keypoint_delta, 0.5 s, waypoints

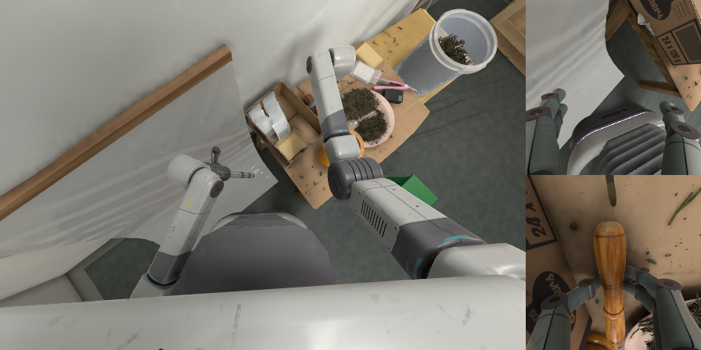R 258 732 385, 1 99 -12, 82 6 57, 24, tips 0 -22 145, 12 19 147, -12 19 147. L -95 670 82, 36 93 10, 93 -35 -16, 126, tips 0 75 145, 12 -74 147, -12 -74 147. Camera 1054, 3 99 11, 100 -3 0

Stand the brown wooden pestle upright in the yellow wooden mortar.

R504433504513501509487499491t500523490i500482493m500483493 L500500500
